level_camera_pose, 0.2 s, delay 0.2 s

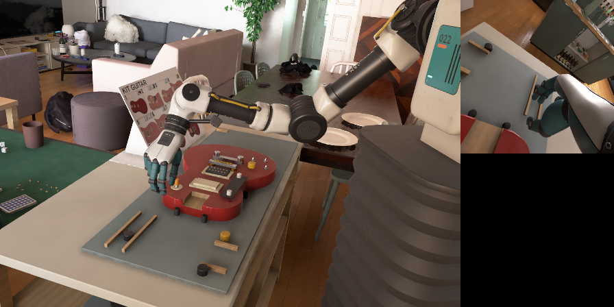R -121 493 902, 0 100 0, -42 0 -91, 34, tips 15 23 124, 24 71 126, 6 72 125, -10 40 66, -22 39 60. Base. Camera 604, 3 40 92, 100 -9 0
R470623476500600500458500409034t500500500i500500500m500500500r500500500l500500500 B500500500

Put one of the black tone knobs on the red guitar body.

R470623475500600500458500409034i500500499m500500499 B546542497
